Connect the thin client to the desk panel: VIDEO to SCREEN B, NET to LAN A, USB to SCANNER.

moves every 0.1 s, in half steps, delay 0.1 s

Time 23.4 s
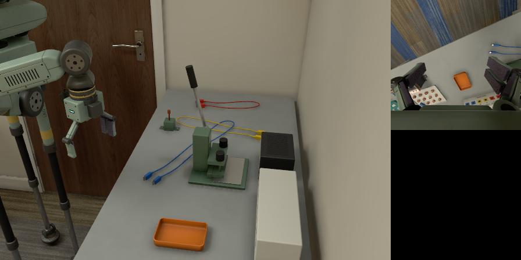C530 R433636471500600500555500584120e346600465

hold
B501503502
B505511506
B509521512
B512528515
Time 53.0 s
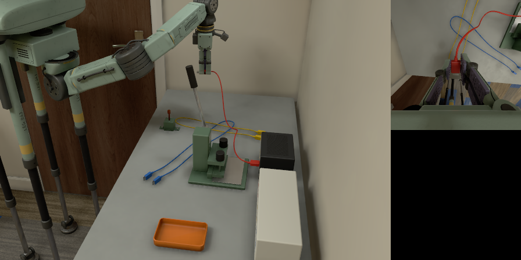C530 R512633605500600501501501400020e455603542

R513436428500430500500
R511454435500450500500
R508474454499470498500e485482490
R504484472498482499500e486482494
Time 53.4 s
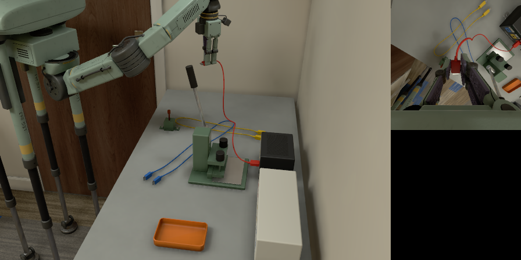C530 R515620591500600501548501412020e452600540

R502492485e491488498
R500498494500498500500
R501500498
hold
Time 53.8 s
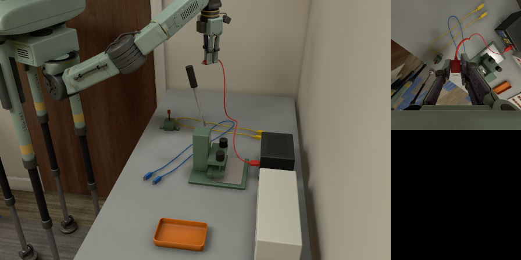C530 R515617587500600500555500417020e450597539

hold
hold
hold
hold
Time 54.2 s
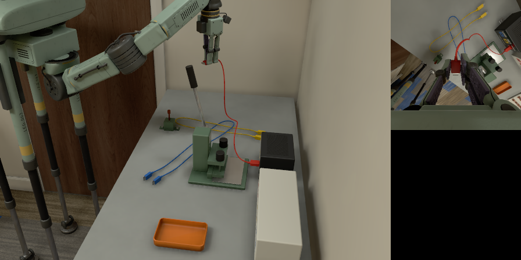C530 R515617586500600500555500417020e450597539

B501498501
B505494505
R500500500 B510488510
B514483515
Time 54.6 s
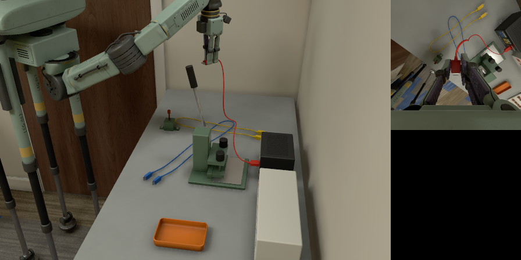C530 R516617587500600500556500417020e451597539

B519477520
B523472524
B526468527
B529464530
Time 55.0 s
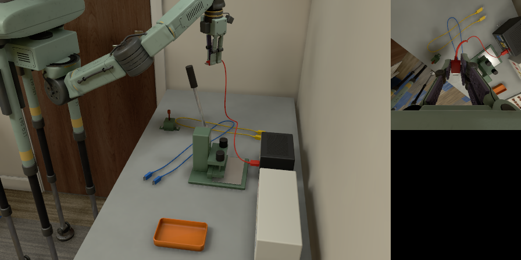C530 R519617585500600500560500420020e457597533

B531462533
B533461534
B534459535
B533460534
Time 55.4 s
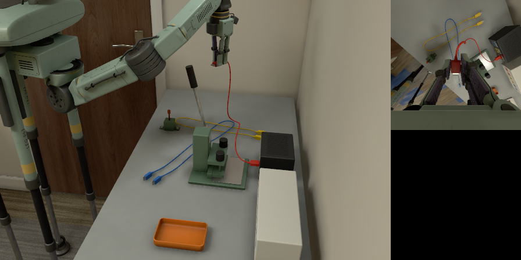C530 R524617582500600500568500427020e467597525

B532461534
B530464532
B528466529
B524471525
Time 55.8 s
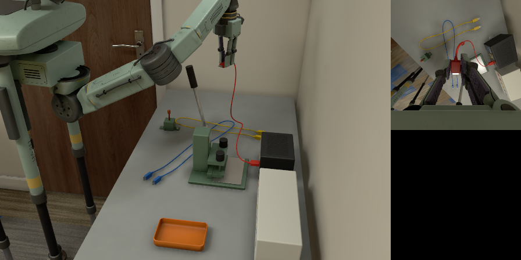C530 R530617580500600500575500434020e479597518

B521475522
B517479518
B512484513
B507491508
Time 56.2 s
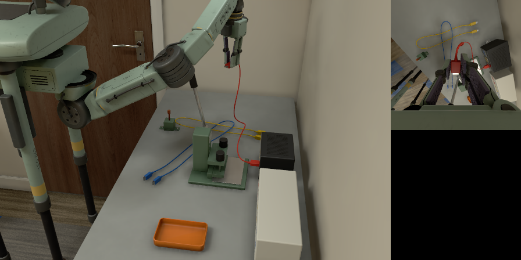C530 R534618579500600500579500439020e488597513

hold
hold
hold
hold
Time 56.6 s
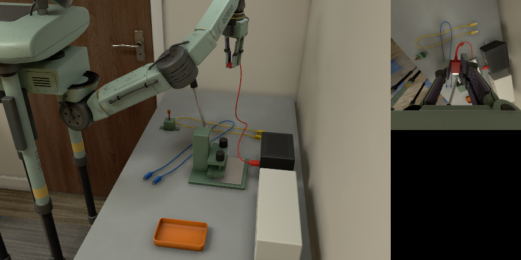C530 R535617579500600500580500440020e490597513

hold
hold
hold
R501500489500498500500
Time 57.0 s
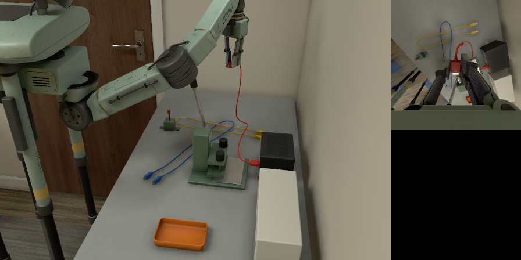C530 R535617579500600500580500440020e490597513

R501502473500494500500
R503504439500482500500
R504506405500470500500e481506424
R505508380501458502500e470506409
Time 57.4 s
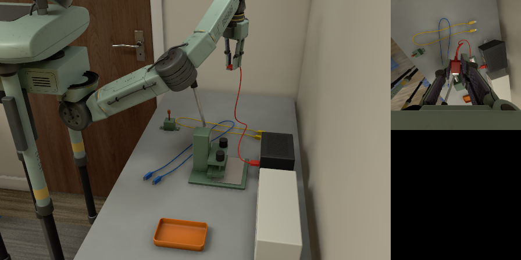C530 R535618573501600500584500445020e489598507

R505508370501448502500e463508407
R501510365498440501500e455510407
R496512368498434501500e451510414
R489516366498426501500e447514415
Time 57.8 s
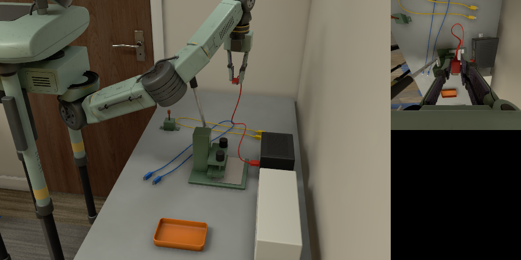C530 R536620546500600501598500479020e481600487

R484516369498424501500e444518420
R480518371498424501500e437516424
R477520369498422501500e434516429
R477522369498422501500e424504436
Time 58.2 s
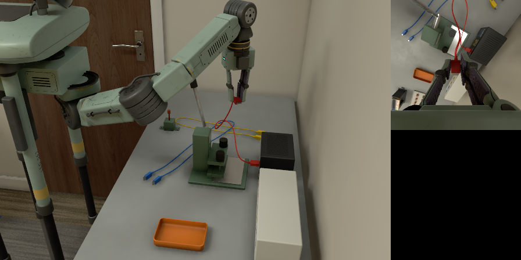C530 R533623517500600500594500534020e468604469

R479528373500424500500e418490446
R479548383500426500500e424502451
R484572401498430501500e440520457
R495604433498436501500e462544463
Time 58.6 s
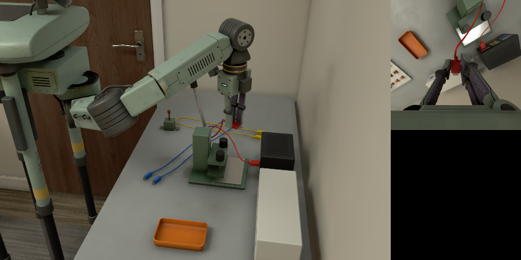C530 R528630490500600501562499579020e452604456

R505622465498444501500e475544472
R511630487500456500500e490544480
R515630494500468500500
R519624495499484498500
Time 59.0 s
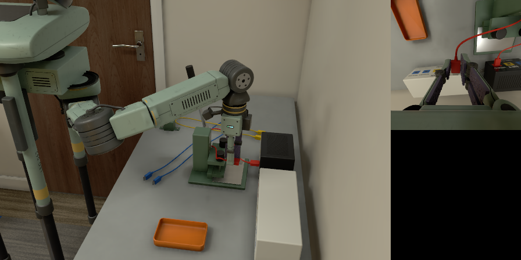C530 R528656480499600500525500597020e446614450

R526612497499494498500
R528578496
R530548496
R524520495
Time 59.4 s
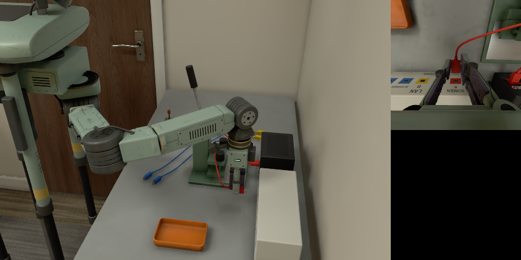C530 R533679479500600500517500599020e449625448

R516508498
R508500500
R504500499
hold
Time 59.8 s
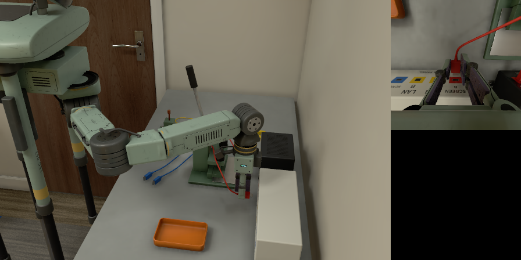C530 R537682479500600500517500599020e452627450

hold
hold
R502498499
R506498498
R510498497
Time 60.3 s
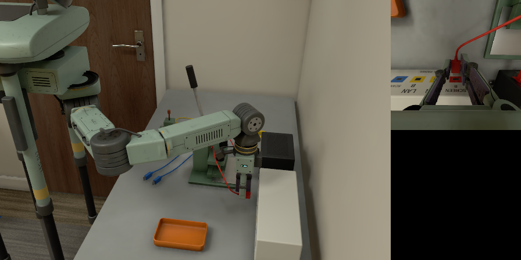C530 R538682478500600500517500599020e452627450

R512500499
R512500499
R510500499
R510500497
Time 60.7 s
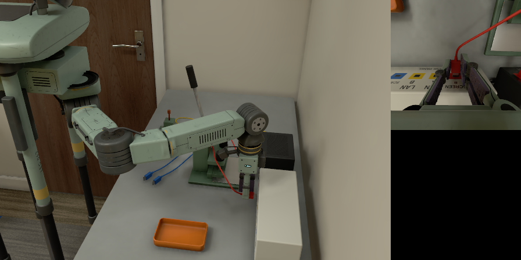C530 R540682478500600500517500599020e454627451

R510500497
R512500499
R514500498
R516500498
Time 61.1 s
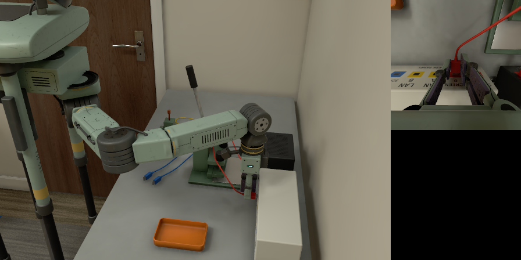C530 R541681478499600500517500599020e456627452

R520500496
R522500496
R526500495
hold
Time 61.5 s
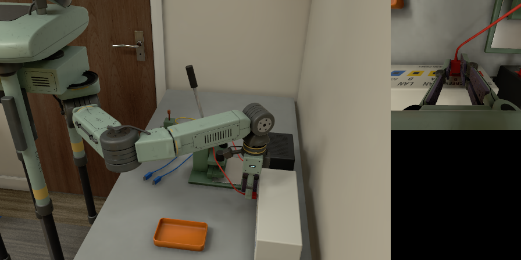C530 R542681478497600500517500599020e457627453

R513500496
R510500497
R506500498
R502500499
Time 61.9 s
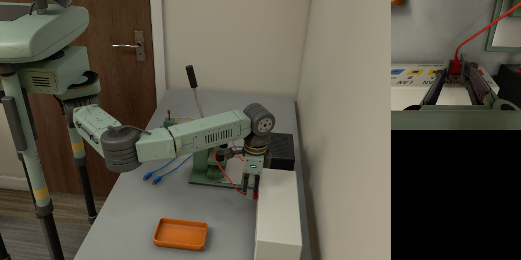C530 R543681477498600500517500599020e458627453

R500500500
R498500501
hold
hold
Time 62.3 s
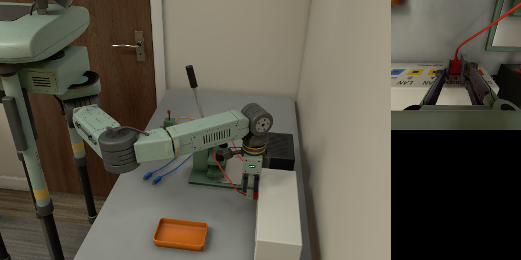C530 R543682477500600500517500599020e456627452

R498498501500500500510
hold
hold
hold
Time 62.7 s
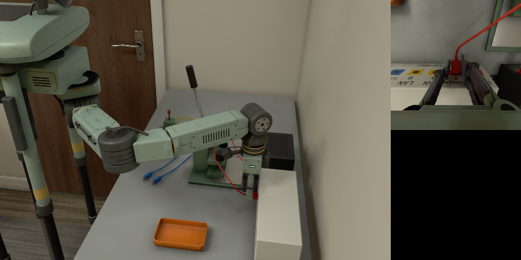C530 R542681478500600500517500599028e456627452

hold
hold
R498496501
R498486501
R494460510500500500510
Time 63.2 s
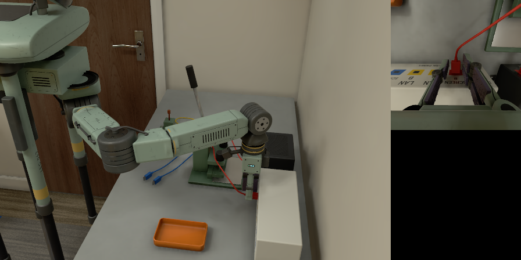C530 R542681478500600500517500599030e456627452

R490428524
R494416554500502500500
R503436591500504500500
R514462617501506502500
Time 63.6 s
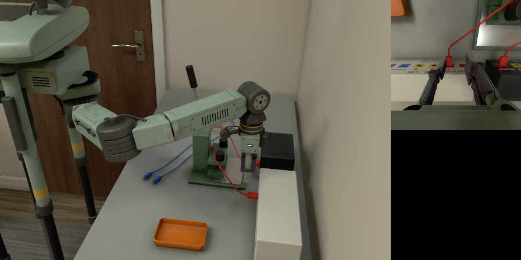C530 R541666486501600500518500598040e456620453

R522484629501508502500
R525496632500508500500
R525500632502508499500
R525500632502510499500
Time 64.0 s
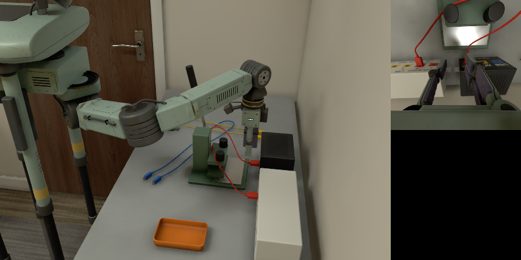C530 R546663514500600499524501597040e469616464

R524500630500510500500
R524502628500510500500
R525502632502510499500
R528510627501508498500
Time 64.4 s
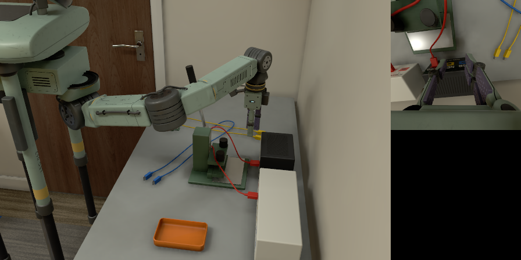C530 R551663542499600500531501595040e483614480

R531526624499508498500
R532546612500506500500
R532566597502506499500
R527568567
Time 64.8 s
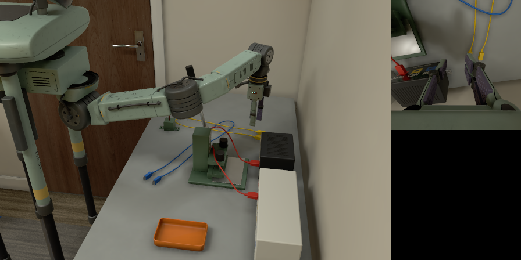C530 R557670568499600499536501593040e494617502

R521556544501502498500
R515538523
R509522510
R504512505
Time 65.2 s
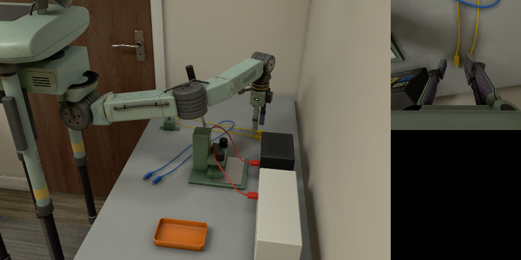C530 R561681577500600500538500593040e499623512

hold
hold
R501500498
hold
hold
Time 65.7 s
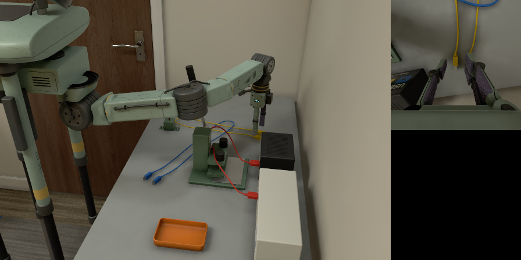C530 R562682577500600500538500593040e499624512

hold
R498508494511500495478
R497514490521500492500
R498518486526500490500
R499518488526500490500
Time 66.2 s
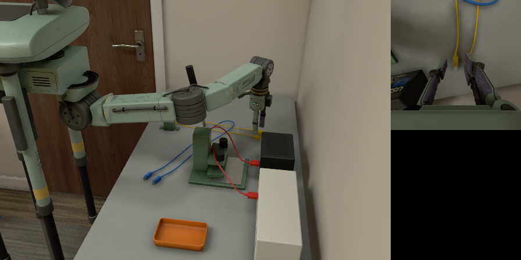C530 R562683576503600507538492592036e498626506

R499520488526502489500
R497520490526502490500
R498518494517500493500
R502518499
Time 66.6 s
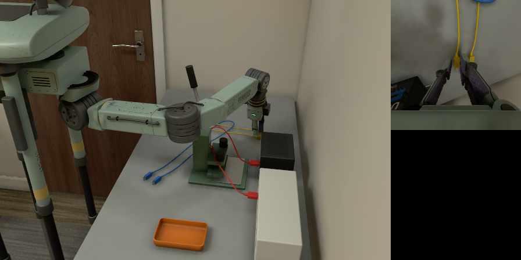C530 R561687574511596526537472588018e493633491

R501518504
R501516504
R501510504499500502500
R504502507497500503500
